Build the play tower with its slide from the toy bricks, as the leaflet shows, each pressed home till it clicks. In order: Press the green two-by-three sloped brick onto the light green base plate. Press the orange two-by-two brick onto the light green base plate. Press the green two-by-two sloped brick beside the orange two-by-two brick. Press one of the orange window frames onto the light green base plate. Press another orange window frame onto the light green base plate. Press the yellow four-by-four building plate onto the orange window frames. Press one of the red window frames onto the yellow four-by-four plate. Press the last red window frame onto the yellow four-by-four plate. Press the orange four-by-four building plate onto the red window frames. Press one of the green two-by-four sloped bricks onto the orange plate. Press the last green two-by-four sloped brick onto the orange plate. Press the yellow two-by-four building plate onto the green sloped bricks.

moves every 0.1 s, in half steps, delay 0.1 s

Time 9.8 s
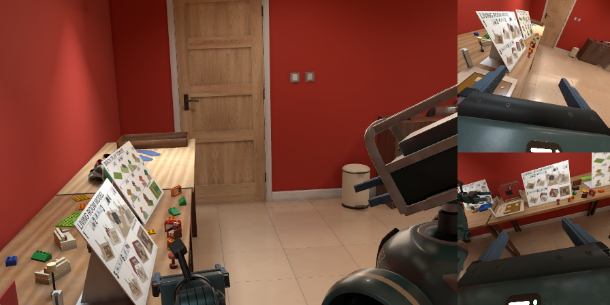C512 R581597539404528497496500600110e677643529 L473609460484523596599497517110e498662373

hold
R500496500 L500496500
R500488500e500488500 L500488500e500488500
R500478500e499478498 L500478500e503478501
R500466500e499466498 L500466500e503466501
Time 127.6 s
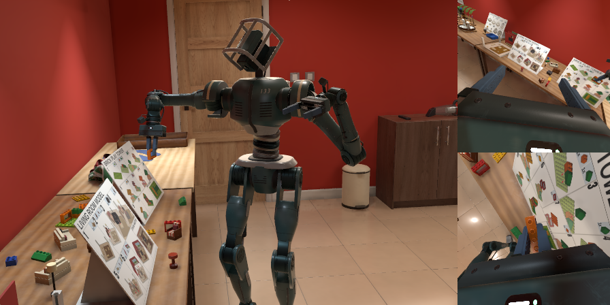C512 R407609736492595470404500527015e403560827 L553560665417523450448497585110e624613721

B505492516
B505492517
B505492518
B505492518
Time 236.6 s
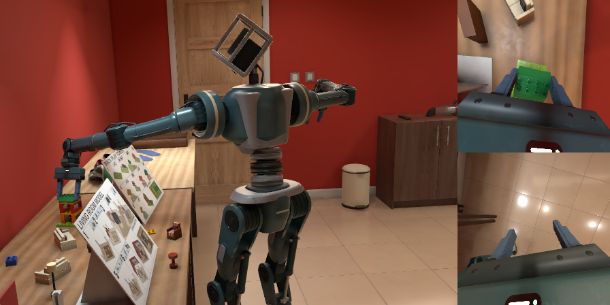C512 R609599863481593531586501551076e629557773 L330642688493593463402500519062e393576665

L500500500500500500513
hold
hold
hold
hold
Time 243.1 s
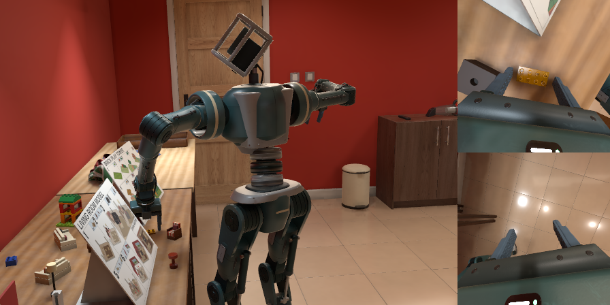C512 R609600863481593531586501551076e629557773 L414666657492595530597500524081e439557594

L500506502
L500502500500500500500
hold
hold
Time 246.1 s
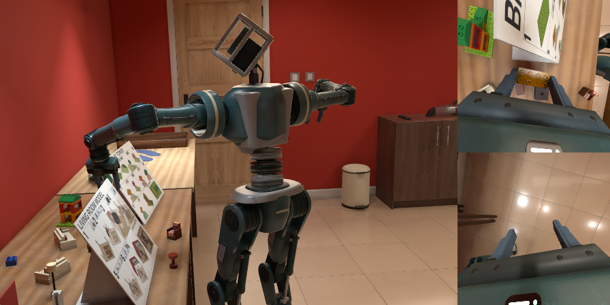C512 R609599864481593531586501551076e629556773 L377625668508593536598499480062e429551600

L393508523500502498500
L395518531496492500500
L397524543494486502500
L401522553492484504500
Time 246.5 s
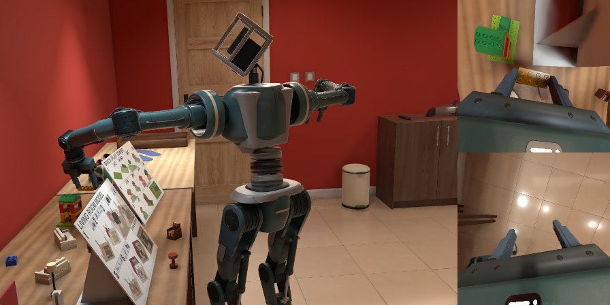C512 R609600863481593531586501551076e629556773 L355626673510593535598497479062e413555613

L408514560492490506500
L418508560494500506500
L429512552496504504500
L445520539496504504500
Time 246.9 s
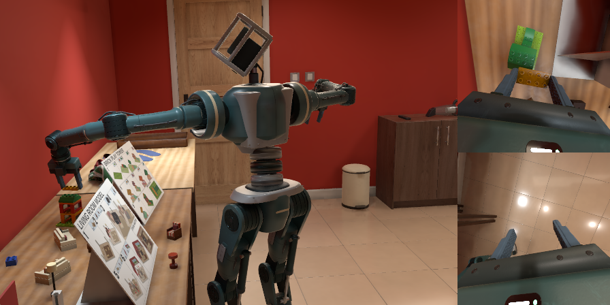C512 R609600863481593531586501551076e629556773 L336629685507594532599499483062e400561631

L467526523
L486526508
L496518500
hold
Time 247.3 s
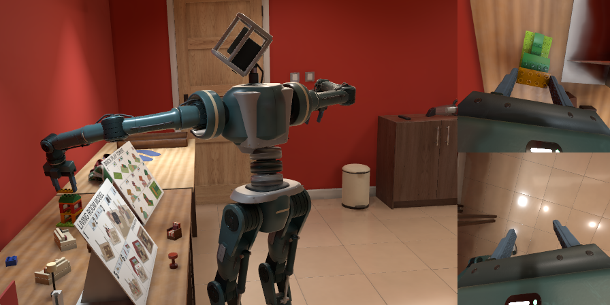C512 R609600863481593531586501551076e629556773 L330634690506595531598500482062e395565644

L500502498
hold
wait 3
L502500510
L507502520500502498500
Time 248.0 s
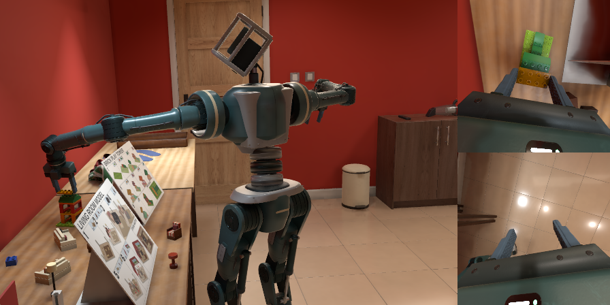C512 R609600863481593531586501551076e629556773 L330634689506595531598500482062e395565644

L507502524
L504502516498502498500
L502504508
L500508502
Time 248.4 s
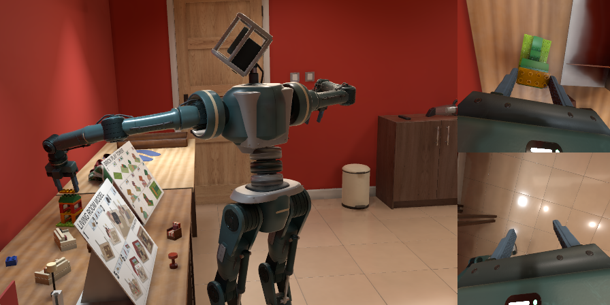C512 R609600863481593531586501551076e629556773 L331634693507595530598499480062e394565646

L500510500
L500508500
hold
hold
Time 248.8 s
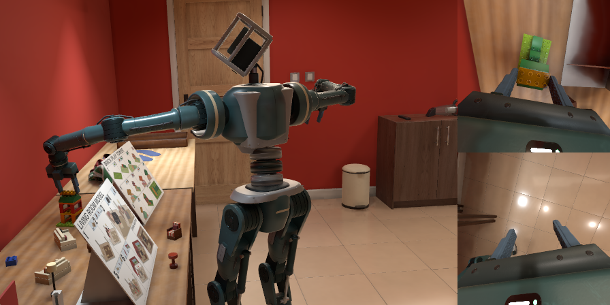C512 R609600863481593531586501551076e629556773 L331636693507595530598499481062e394566647

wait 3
L500500500502500500500
L500502502
L500506500
L500508500
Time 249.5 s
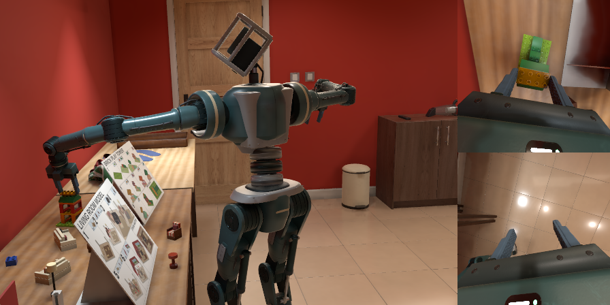C512 R609600863481593531586501551076e629556773 L331636694507595531598499481062e394566647

L500512500
L500514500
L500522500498500500500
L500532500
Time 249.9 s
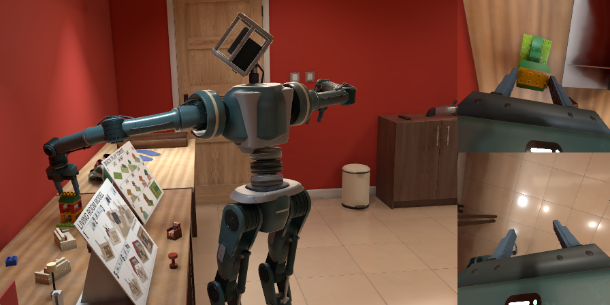C512 R609600863481593531586501551076e629556773 L331637693507595531598499481062e394566647

L500534500498500498500
L500528500500500496500
L500528500500500498500
L500526500500500500500
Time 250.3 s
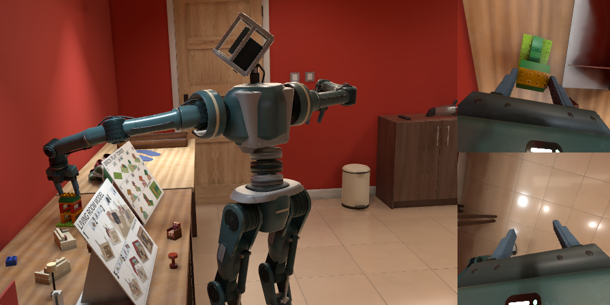C512 R610600863480593531586501551076e629556773 L331638693507595532598499481062e394567648

L500514500
L500502500498500498500
L500500500
hold
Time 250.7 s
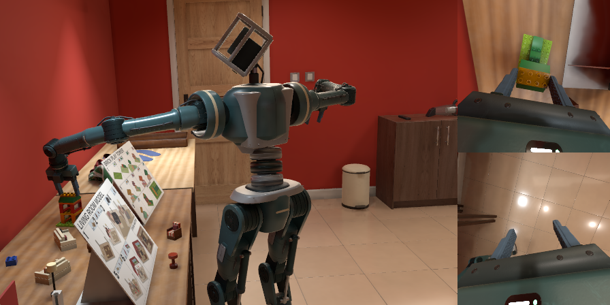C512 R609600863481593531586501551076e629556773 L331638693507595532598499481062e394567647

hold
L500500500498500500513
hold
hold
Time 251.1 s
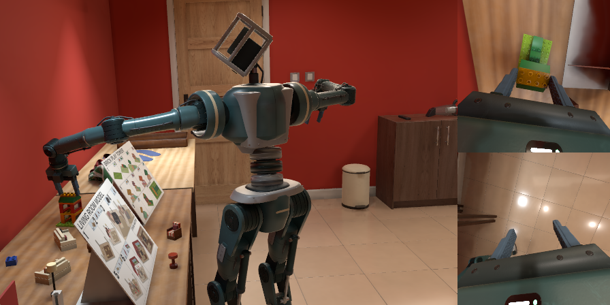C512 R609599863481593531586501551076e629556773 L331638693507595531598499481068e394567647

hold
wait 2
L500486500
L504468500
L514450498
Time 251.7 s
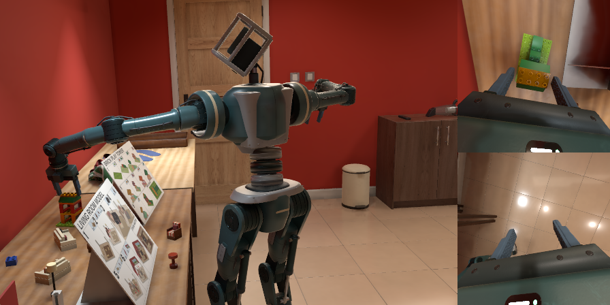C512 R609600863481593531586501551076e629556773 L331636693507595531598499481075e394566646

L528440495
L544432493
L556432491
L556440489
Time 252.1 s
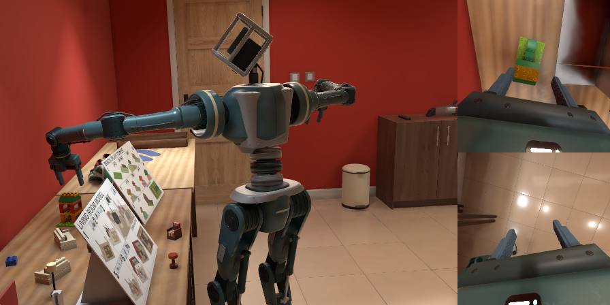C512 R609600863481593531586501551076e629556773 L338624692507595531598499481075e398560634

L550452491
L538464493
L526476495
L514486498
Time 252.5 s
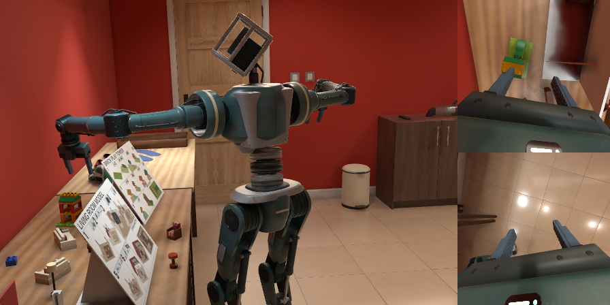C512 R609600863481593531586501551076e629556773 L347615691507595530598499481075e402558627

hold
hold
hold
hold
